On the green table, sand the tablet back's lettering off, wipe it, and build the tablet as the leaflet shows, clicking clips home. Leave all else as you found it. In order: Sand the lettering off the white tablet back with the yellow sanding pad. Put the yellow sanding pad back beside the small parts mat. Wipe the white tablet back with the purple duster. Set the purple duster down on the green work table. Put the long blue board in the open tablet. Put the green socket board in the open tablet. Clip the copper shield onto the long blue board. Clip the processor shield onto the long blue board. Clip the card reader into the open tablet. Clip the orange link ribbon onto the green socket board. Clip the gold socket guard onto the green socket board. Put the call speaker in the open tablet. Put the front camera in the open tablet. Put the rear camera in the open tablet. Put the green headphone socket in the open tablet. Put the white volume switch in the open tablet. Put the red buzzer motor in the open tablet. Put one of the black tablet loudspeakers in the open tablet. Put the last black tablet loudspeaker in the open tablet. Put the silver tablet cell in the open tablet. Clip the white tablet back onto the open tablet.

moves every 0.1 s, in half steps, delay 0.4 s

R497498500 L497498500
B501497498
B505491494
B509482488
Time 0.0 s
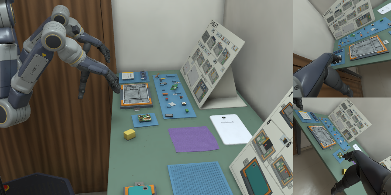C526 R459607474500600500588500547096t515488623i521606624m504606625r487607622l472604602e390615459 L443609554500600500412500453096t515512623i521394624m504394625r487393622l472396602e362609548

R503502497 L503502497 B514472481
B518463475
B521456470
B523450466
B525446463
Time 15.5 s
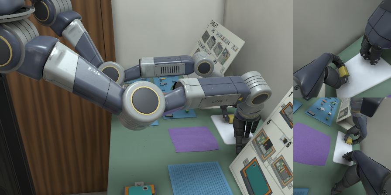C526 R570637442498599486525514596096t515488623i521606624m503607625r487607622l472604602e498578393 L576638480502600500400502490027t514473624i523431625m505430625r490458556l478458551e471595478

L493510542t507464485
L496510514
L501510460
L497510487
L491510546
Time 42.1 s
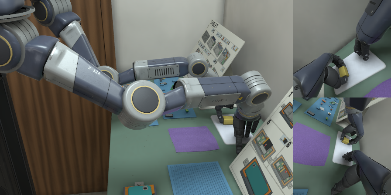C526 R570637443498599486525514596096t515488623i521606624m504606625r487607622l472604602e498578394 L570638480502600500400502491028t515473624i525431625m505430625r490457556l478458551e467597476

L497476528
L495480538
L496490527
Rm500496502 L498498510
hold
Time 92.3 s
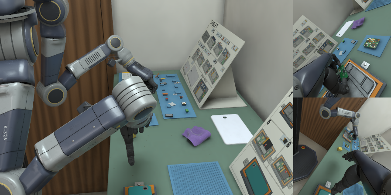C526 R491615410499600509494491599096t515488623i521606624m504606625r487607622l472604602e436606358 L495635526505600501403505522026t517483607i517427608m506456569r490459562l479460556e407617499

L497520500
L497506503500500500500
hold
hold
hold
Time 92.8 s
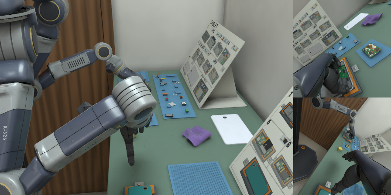C526 R491615410499600509494491599096t515488623i521606624m504606625r487607622l472604602e436606358 L488638519503600496401503490026t517483607i517427608m506456569r490459562l479460556e391611497

L500500500
L498500501497502500500
L500500503492502499500
L498502504489502499500
L498502501494502499500
L498502501
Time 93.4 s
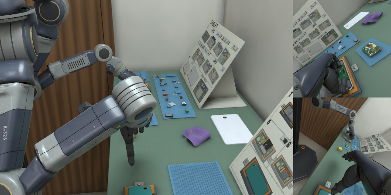C526 R491615410499600509494491599096t515488623i521606624m504606625r487607622l472604602e436606358 L488639520503600496401502490026t516483607i516427608m506456569r490459562l479460556e390611497

L499502498
L497502500
hold
hold
hold
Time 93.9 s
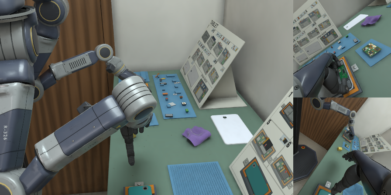C526 R491615410499600509494491599096t515488623i521606624m504606625r487607622l472604602e436606358 L488640520503600491400502491026t516483607i516427608m506456569r490459562l479460556e392611497

hold
L498500501
L497500503
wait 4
L499500498
hold
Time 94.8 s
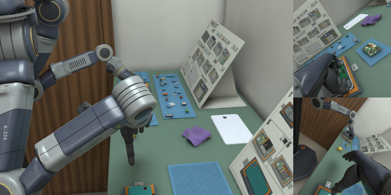C526 R491615410499600509494491599096t515488623i521606624m504606625r487607622l472604602e436606358 L488640520503600491400502491026t516482607i516427608m506456569r490459562l479460556e392611497

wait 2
Lt500499500i500502500
Lt501500500i500501500
Lt500502500i500498500
Lt500503502i500497500
Lt499503502
L498500501
Lt499503501
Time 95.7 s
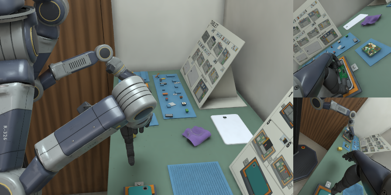C526 R491615410499600509494491599096t515488623i521606624m504606625r487607622l472604602e436606358 L488640520503600491400502491026t515482607i516427608m506456569r490459562l479460556e392611497

hold
Lt499503501
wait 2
L496488501t500503501
L497476500
L498468501t501499499i500498500m500500501r500500501l500500501
L498470501t501497498m500500503r500500502l500500502
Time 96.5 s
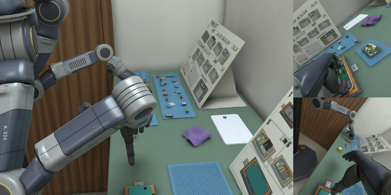C526 R491615410499600509494491599096t515488623i521606624m504606625r487607622l472604602e436606358 L488640520503600491400502491030t515485608i516424608m506456569r490459562l479460556e392611497

L497482500m500500504l500501502
Lr500500502l501501502
Lm500500502r500500502
Ll501500501
Lr500500501l500500501
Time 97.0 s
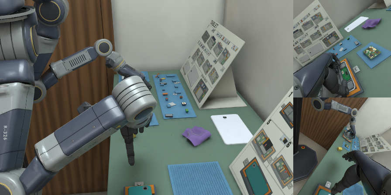C526 R491615410499600509494491599096t515488623i521606624m504606625r487607622l472604602e436606358 L488634520503600491400502491031t515485608i516422608m506457571r490459563l478460557e394612497

Lt501502504i499497505
Lt503509512i498489513
Lt500518516i498479515
Lt497523511i500478509r500500501
Lt499518504
Lt499510500
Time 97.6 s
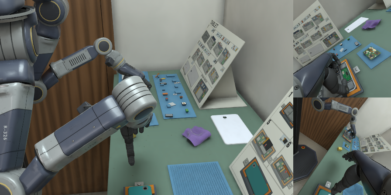C526 R491615410499600509494491599096t515488623i521606624m504606625r487607622l472604602e436606358 L488633520503600491400502491032t516485609i516419612m506457574r490459565l478461560e394612497

hold
hold
hold
L520496515t500496501i500508502
L543494530504500502500t500489501i500516501
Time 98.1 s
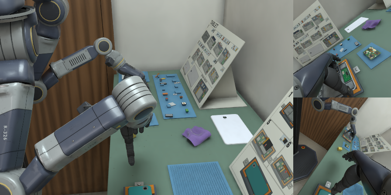C526 R491615410499600509494491599096t515488623i521606624m504606625r487607622l472604602e436606358 L488633520503600491400502491071t516512623i515395624m506457574r490459566l478461560e394612497

L565490545507498502500t500488501i500515501
L579488554507498502500t500487500i500511500
L585488559507498502500t500488500i500512500
L581488557508498504500t500488500i500512500
L564488546507500502500t500488500i500511500
L542492532506500501500t500489500i500512500
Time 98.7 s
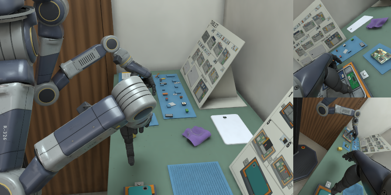C526 R491615410499600509494491599096t515488623i521606624m504606625r487607622l472604602e436606358 L497632526502600494400502491054t515502624i515410625m506457574r490459566l478461560e408617499

L520496517t500490500i500512500
Lt500491500i501513500
Lt500490500i500506500
Lt500490500i500505500
Lt500499499i500504499
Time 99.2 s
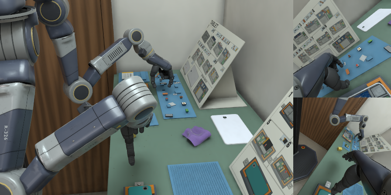C526 R491615410499600509494491599096t515488623i521606624m504606625r487607622l472604602e436606359 L516630539499600499400499490027t515484624i515427626m506457574r490459566l478461560e435617504

Lt500499499i501506499m500500498r500500498l501500498
L500508497t500496500i500501500m500500501r500501500l501500500
L505528493t500496500i500502500m500500499r500500499l500500499
L506538492m500500498r500500498l500499499
L505532496i500498500m500500501r500500501l500500501
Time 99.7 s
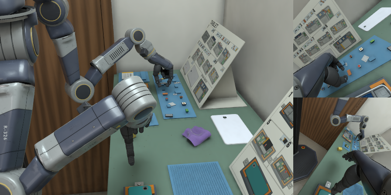C526 R491615410499600509494491599096t515488623i521606624m504606625r487607622l472604602e436606359 L517630540500600500400500490008t515471624i515439626m506457574r490459566l478461560e435617504

L502520499t500499500
L499510498m500500502
hold
Lt500498500i500502500m500500499r500500499l500500499
Li500503499m500500497r500500498l500499498
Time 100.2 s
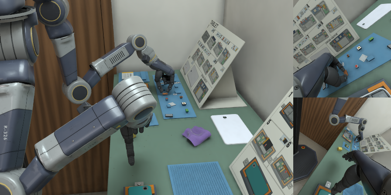C526 R491615410499600509494491599096t515488623i521606624m504606625r487607622l472604602e436606359 L518636539499600500400499490004t515468624i516442625m506457573r490460565l479461558e433618503

Lt501494498i501507498r500500497
Lt501488496i502512496m500500497r500500497l501500497
Lt502484495i503515495m500500497r500500497l501499498
Lm500500497r500500497l501499498
Lm500500497r500500497l501499498
Lm500500497r500500497l500500498
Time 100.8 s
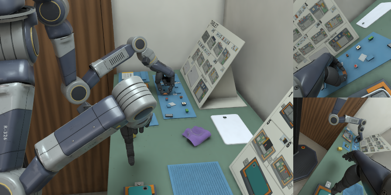C526 R491615410499600509494491599096t515488623i521606624m504606625r487607622l472604602e436606359 L518637538500600500400500490002t515466624i516442625m507456572r490460564l478460558e432618503

L497496500i501514494m500500497l500500498
L497480500m500500497r500499497l500500498
L496468501
L490466503m500500497l500499498
L475472513
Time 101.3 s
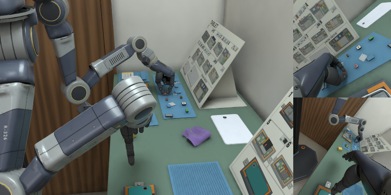C526 R491615410499600509494491599096t515488623i521606624m504606625r487607622l472604602e436606359 L518637538500600500401500490000t515464624i517444625m507456568r490460560l479459555e432618503

L451484525500498500500m500499498r500499499
L428494536
L412496544500498500500
L418498542500498500500r499499499l500500499
L436502532
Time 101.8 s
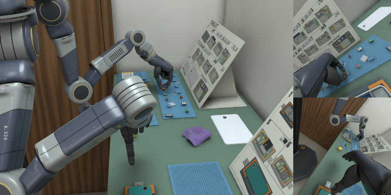C526 R491615410499600509494491599096t515488623i521606624m504606625r487607622l472604602e436606359 L516631539500600500400500490000t515464624i516444625m507456564r490459557l478459552e434617504

L460510520
L482522510
L494524502
L497512500500498500500
hold
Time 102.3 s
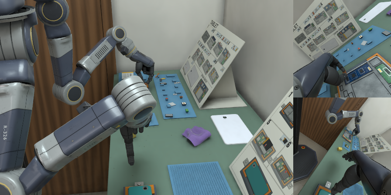C526 R490615410499600509494491599096t515488623i521606624m504606625r487607622l472604602e436606359 L496630549500600500401500488000t515464624i516444625m507455563r490458556l478458551e425618502

hold
L500500500500504500500t501488496i502512495r500499500
L503502500500506500500t501491497i502509497
L501504502500504500500t501493498i501506498
Lt501495498i501505498
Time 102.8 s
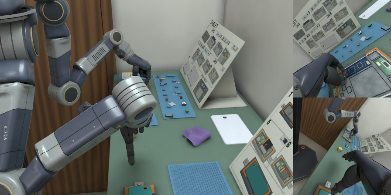C526 R491615410499600509494491599096t515488623i521606624m504606625r487607622l472604602e436606358 L494634551500600500401500487000t515464624i516444625m507455563r490458556l478458551e422618501

L497502500t500496499i500504499
L497504500t500497499i500503499m500500501r500500501l501500501
Lt500497499i500502499m500500502l501500502
Lt500498499r500501502
Lm500500502r500501502l500501502
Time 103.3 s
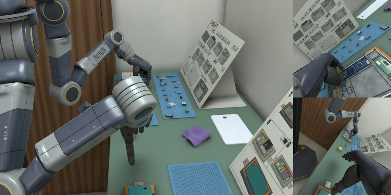C526 R491615410499600509494491599096t515488623i521606624m504606625r487607622l472604602e436606359 L494634551500600500400500490000t515464624i517444625m507455563r490457556l478458551e423618501

Li500502500m500501502
Lt500499500i500501500m500501502
Lr500500501l501500501
L498500501m500500501
Lm500500501
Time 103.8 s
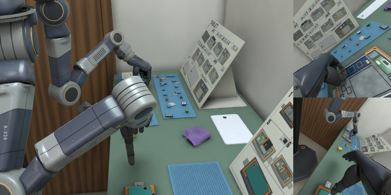C526 R491615410499600509494491599096t515488623i521606624m504606625r487607622l472604602e436606359 L494635551500600500400500490000t515465623i516444625m507455565r490458558l478459553e422618501

L498504501
L498508501r500501501
L498514501
L498520501
L497524500l500500501
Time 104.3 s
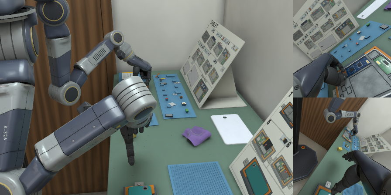C526 R491615410499600509494491599096t515488623i521606624m504606625r487607622l472604602e436606359 L494635551500600500400500490000t515465624i516444625m507456567r490458560l479459554e422618501

Lm500500501
hold
hold
L497514500
L497504500t501499500i500497500m499500502r500500502l500500501
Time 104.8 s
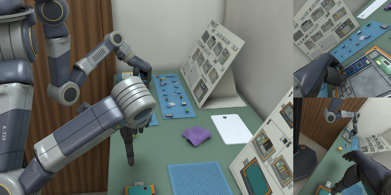C526 R490615410499600509494491599096t515488623i521606624m504606625r487607622l472604602e436606359 L494636551501600501400501490000t515466624i516445624m507456567r490459560l479459554e422618500

L497502500t500501501i499496501m500501504r500499503l500500502
L497500500i499495501r500499503
L497492500t500502501m500501503r500500502l500500502
L499480498m500500502r500500502
L505470493500506500500r500501501
L513468484500518500500m500499501r500501501
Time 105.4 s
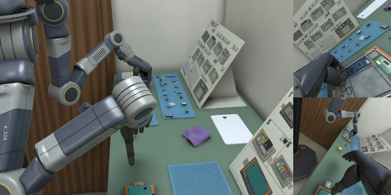C526 R491615410499600509494491599096t515488623i521606624m504606625r487607622l472604602e436606358 L494636551500600500400500490000t515465624i516444624m506457570r490459562l478460556e422618501

L530482467500536500500r500501501l501501501
L548496448500552500500
L556502438500562500500
L557504437499564498500l500501501
L557504437499564498500
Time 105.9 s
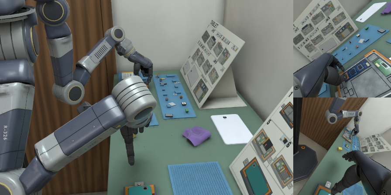C526 R491615410499600509494491599096t515488623i521606624m504606625r487607622l472604602e436606358 L496630549500600500400500496004t515467625i515440625m507457574r490459565l478460558e427618502

L557504437500564500500
L556502438500562500500e566480510
L554502443497560500500
L541502453499548498500
L529500469500532500500
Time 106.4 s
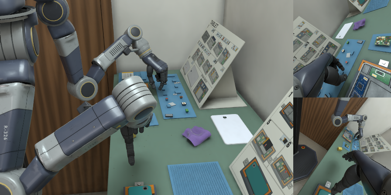C526 R491615410499600509494491599096t515488623i521606624m504606625r487607622l472604602e436606359 L511630533500600500413500550004t515467625i515439625m507457574r490460566l478461559e439616507

L513500484500516500500
hold
L497500500
L498498501499500498500
hold
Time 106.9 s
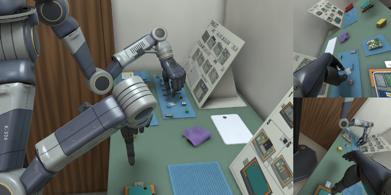C526 R491615410499600509494491599096t515488623i521606624m504606625r487607622l472604602e436606359 L524631519499600500447500585004t515467625i515439625m507457574r490460566l478461560e454611509

hold
L496520493500502500500t500502500i500498500
L494540487
L495538491
L497526497
